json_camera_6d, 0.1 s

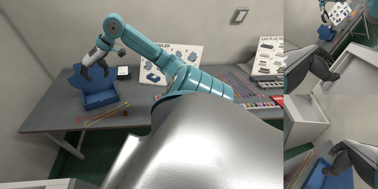R -196 -79 507, -5 60 80, -94 25 -25, 52, tips 15 14 124, 21 80 126, 4 81 125. L -467 300 128, 2 69 72, -16 71 -68, 52, tips 15 -13 125, 21 -80 125, 4 -80 125. Base. Head -67 47. Camera 1397, 0 -69 -73
{"right": {"position": [-0.196, -0.079, 0.507], "rotation": [0.351, 0.761, -0.545, -0.935, 0.255, -0.247], "gripper": 0.052, "thumb": [0.015, 0.014, 0.124], "index": [0.021, 0.080, 0.126], "middle": [0.004, 0.081, 0.125]}, "left": {"position": [-0.467, 0.300, 0.128], "rotation": [0.986, 0.107, -0.126, -0.165, 0.713, -0.682], "gripper": 0.052, "thumb": [0.015, -0.013, 0.125], "index": [0.021, -0.080, 0.125], "middle": [0.004, -0.080, 0.125]}, "base": [0.000, 0.000, 0.000], "head": [-1.168, 0.812]}

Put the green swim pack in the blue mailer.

{"right": {"position": [-0.159, -0.087, 0.534], "rotation": [0.312, 0.783, -0.538, -0.949, 0.231, -0.214], "gripper": 0.053, "thumb": [0.015, 0.014, 0.124], "index": [0.021, 0.080, 0.126], "middle": [0.004, 0.081, 0.125]}, "left": {"position": [-0.467, 0.300, 0.128], "rotation": [0.986, 0.108, -0.125, -0.165, 0.712, -0.683], "gripper": 0.052, "thumb": [0.015, -0.014, 0.125], "index": [0.021, -0.080, 0.125], "middle": [0.004, -0.080, 0.125]}, "base": [0.000, 0.000, 0.000], "head": [-1.167, 0.812]}
